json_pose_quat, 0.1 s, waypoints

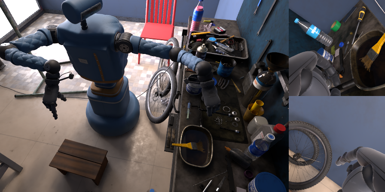R 593 4 108, 1 0 -100, 100 0 1, 71, tips 17 -13 122, 29 105 124, 6 44 75, -13 40 67. L 489 774 144, 2 26 -97, -93 -34 -11, 0, tips 17 -36 107, 24 -52 109, 6 -45 63, -14 -43 56. Camera 1057 563 876, -63 -13 -76, -20 98 0
{"right": {"position": [0.593, 0.004, 0.108], "rotation": [0.003, 0.708, 0.707, 0.001], "gripper": 0.071, "thumb": [0.017, -0.013, 0.122], "index": [0.029, 0.105, 0.124], "middle": [0.006, 0.044, 0.075], "ring": [-0.013, 0.040, 0.067]}, "left": {"position": [0.489, 0.774, 0.144], "rotation": [0.113, -0.815, 0.564, 0.066], "gripper": 0.000, "thumb": [0.017, -0.036, 0.107], "index": [0.024, -0.052, 0.109], "middle": [0.006, -0.045, 0.063], "ring": [-0.014, -0.043, 0.056]}}

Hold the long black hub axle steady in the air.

{"right": {"position": [0.594, 0.004, 0.122], "rotation": [0.000, 0.707, 0.707, 0.000], "index": [0.029, 0.106, 0.124]}, "left": {"position": [0.491, 0.774, 0.159], "rotation": [0.111, -0.815, 0.565, 0.068], "thumb": [0.022, -0.050, 0.100], "index": [0.023, -0.036, 0.094], "ring": [-0.013, -0.043, 0.056]}}
